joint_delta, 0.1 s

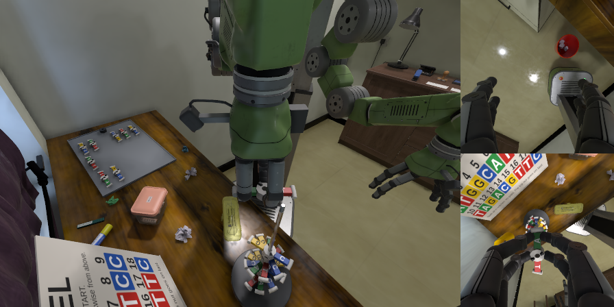R joints -20 52 50 16 110 163 -69, 620 10 339, -2 5 -100, -96 -29 1, 5, tips 19 -10 145, 18 11 145, -18 17 145, -18 -17 145. L joints 35 -36 85 70 105 165 160, 358 390 156, 0 0 -100, 0 -100 0, 126, tips 18 74 147, 18 -74 147, -18 -74 147, -18 74 147. Torso joints 690. Base. Camera 840 27 579, -76 -19 -63, -27 96 3

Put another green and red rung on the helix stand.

R472509455537513488525495t500518491i500472485m500473487r500528486 L500500501499500501500500 B500500500
